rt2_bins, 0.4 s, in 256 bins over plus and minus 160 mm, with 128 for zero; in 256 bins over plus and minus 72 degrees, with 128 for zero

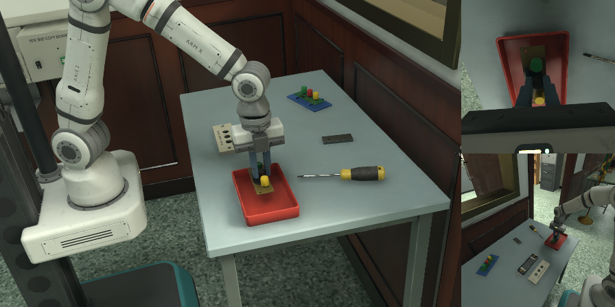R 460 -222 822, 1 0 -100, 100 -8 1, 17. Base. Camera 240 -1089 1414, 15 84 -51, 96 -24 -12

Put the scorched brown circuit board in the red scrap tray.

0 127 115 107 128 128 128 221 128 128 128
